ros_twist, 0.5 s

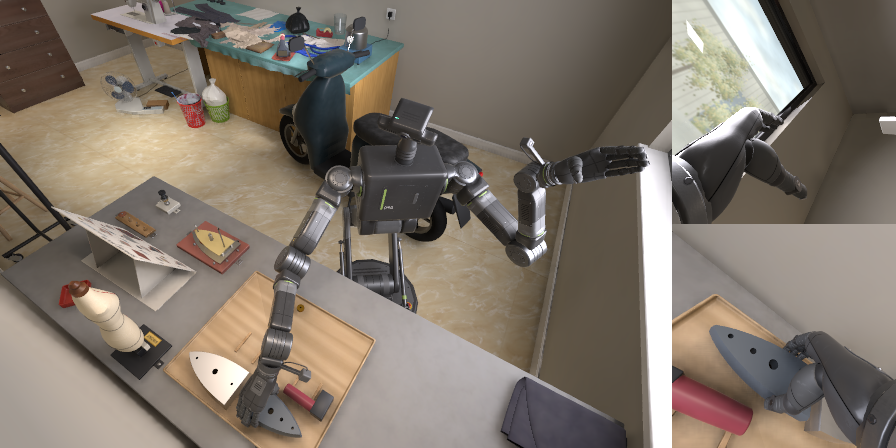R 666 -481 47, 0 1 -100, 81 -59 0, 80, tips 16 3 124, 21 96 125, 4 98 125, -13 99 122, -28 104 102. L 412 309 663, 84 -32 44, 0 -81 -59, 96, tips 15 12 123, 21 -106 124, 4 -106 125, -13 -107 122, -28 -104 102. Base. Camera 928 -338 1088, -67 8 -74, 9 100 3

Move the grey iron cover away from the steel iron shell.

right_twist: {linear: {x: 0.000, y: 0.000, z: 0.046}, angular: {x: 0.00, y: 0.00, z: 0.00}}
right_gripper: {position: 0.065}
right_thumb: {thumb_x: 0.000, thumb_y: 0.000, thumb_z: 0.000}
right_index: {index_x: 0.000, index_y: 0.000, index_z: 0.000}
right_middle: {middle_x: 0.000, middle_y: 0.000, middle_z: 0.000}
right_ring: {ring_x: 0.000, ring_y: 0.000, ring_z: 0.000}
right_little: {little_x: 0.000, little_y: 0.000, little_z: 0.000}
left_twist: {linear: {x: 0.000, y: 0.000, z: 0.000}, angular: {x: 0.00, y: 0.00, z: 0.00}}
left_gripper: {position: 0.096}
left_thumb: {thumb_x: 0.000, thumb_y: 0.000, thumb_z: 0.000}
left_index: {index_x: 0.000, index_y: 0.000, index_z: 0.000}
left_middle: {middle_x: 0.000, middle_y: 0.000, middle_z: 0.000}
left_ring: {ring_x: 0.000, ring_y: 0.000, ring_z: 0.000}
left_little: {little_x: 0.000, little_y: 0.000, little_z: 0.000}
cmd_vel: {linear: {x: 0.000, y: 0.000}, angular: {z: 0.000}}
